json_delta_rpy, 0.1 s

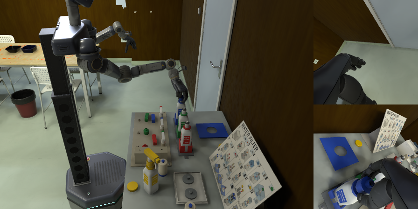R 620 -174 187, 0 0 -100, 32 -95 0, 29, tips 15 24 124, 24 68 125, 6 68 125, -10 41 57, -22 41 52. L 412 500 313, 0 0 -100, -79 -62 0, 96, tips 15 12 123, 21 -106 124, 4 -106 125, -13 -107 122, -28 -104 102. Base. Camera 104 -1419 986, 23 82 -53, 96 -27 0

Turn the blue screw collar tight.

{"right": {"position": {"x": -0.2, "y": 0.0, "z": 2.7}, "rotation": {"roll": 0.0, "pitch": 0.0, "yaw": 1.3}, "grip": 0.14}}
